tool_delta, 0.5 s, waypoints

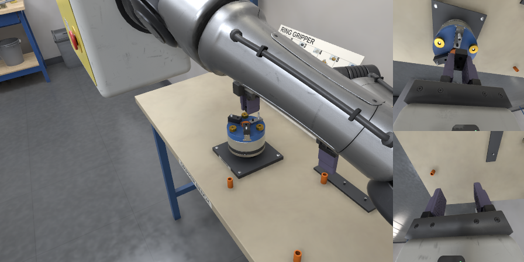R 251 469 517, 1 100 0, 86 -1 50, 60. L 105 513 827, 0 100 -1, 46 -1 -89, 20. Base. Camera 698, -7 58 82, 99 11 0

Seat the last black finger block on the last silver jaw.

R500500500 L516495510500501502481 B500500500
